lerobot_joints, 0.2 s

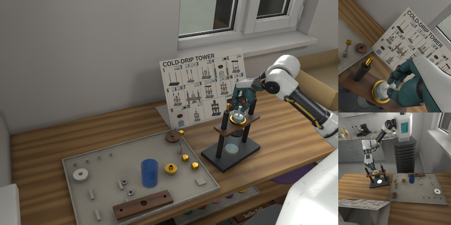R joints 14 50 115 45 -82 20, 484 -398 225, 2 3 -100, 100 0 2, 6, tips 16 36 124, 24 57 125, 7 57 125, -10 42 56, -22 42 51. Torso joints 372. Base. Camera -16 346 825, 62 -51 -60, -62 -79 4
{"j1.pos": 14.1, "j2.pos": 49.5, "j3.pos": 115.1, "j4.pos": 45.1, "j5.pos": -81.7, "j6.pos": 19.6, "grip.pos": 6, "thumb_x.pos": 15.7, "thumb_y.pos": 36.1, "thumb_z.pos": 123.8, "index_x.pos": 24.2, "index_y.pos": 56.7, "index_z.pos": 125.1, "middle_x.pos": 6.6, "middle_y.pos": 56.7, "middle_z.pos": 124.8, "ring_x.pos": -10.1, "ring_y.pos": 42.1, "ring_z.pos": 56.4, "little_x.pos": -21.7, "little_y.pos": 41.6, "little_z.pos": 51.5, "t1.pos": 372.3, "forward.pos": 0.0, "left.pos": 0.0, "turn_left.pos": 0.0}

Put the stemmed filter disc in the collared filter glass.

{"j1.pos": 13.5, "j2.pos": 49.1, "j3.pos": 114.9, "j4.pos": 44.6, "j5.pos": -81.0, "j6.pos": 19.4, "grip.pos": 0, "thumb_x.pos": 16.4, "thumb_y.pos": 46.2, "thumb_z.pos": 120.7, "index_x.pos": 23.3, "index_y.pos": 52.6, "index_z.pos": 123.8, "middle_x.pos": 6.3, "middle_y.pos": 52.6, "middle_z.pos": 122.8, "ring_x.pos": -10.5, "ring_y.pos": 41.6, "ring_z.pos": 56.9, "little_x.pos": -21.2, "little_y.pos": 41.2, "little_z.pos": 51.8, "t1.pos": 372.2, "forward.pos": 0.1, "left.pos": 0.1, "turn_left.pos": 0.0}
